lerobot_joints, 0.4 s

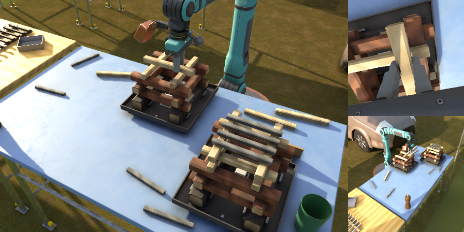R joints 11 -6 93 0 93 83, 584 -102 244, 0 1 -100, 100 -7 0, 21. Base. Camera 1428 260 849, -67 -30 -68, -41 91 -1
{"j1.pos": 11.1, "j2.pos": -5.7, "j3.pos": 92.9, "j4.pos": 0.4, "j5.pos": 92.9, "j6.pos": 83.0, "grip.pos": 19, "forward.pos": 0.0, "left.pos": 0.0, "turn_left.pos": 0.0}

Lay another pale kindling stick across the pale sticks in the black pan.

{"j1.pos": 12.3, "j2.pos": -5.4, "j3.pos": 93.5, "j4.pos": -0.1, "j5.pos": 91.9, "j6.pos": 81.6, "grip.pos": 0, "forward.pos": 0.0, "left.pos": 0.0, "turn_left.pos": 0.0}
